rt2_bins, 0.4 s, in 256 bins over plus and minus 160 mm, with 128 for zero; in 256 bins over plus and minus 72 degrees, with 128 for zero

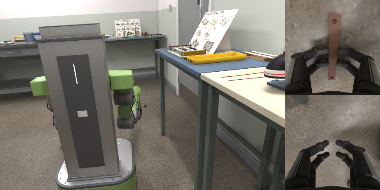R 522 -280 246, 0 0 -100, -94 35 0, 17, tips 18 -16 146, 18 16 146, -18 17 146, -18 -17 147. L 526 364 -3, 0 1 -100, -99 17 0, 17, tips 18 17 129, 18 -16 129, -18 -16 130, -18 17 130. Base. Camera -1078 -247 1055, 94 -5 -35, -8 -100 -6

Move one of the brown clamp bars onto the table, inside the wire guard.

0 128 128 128 128 128 128 221 128 128 128 128 128 128 128 128 128 128 128 128 129 128 132 128 128 128 251 128 128 128 128 128 128 128 128 128 128 128 128 128 128 128
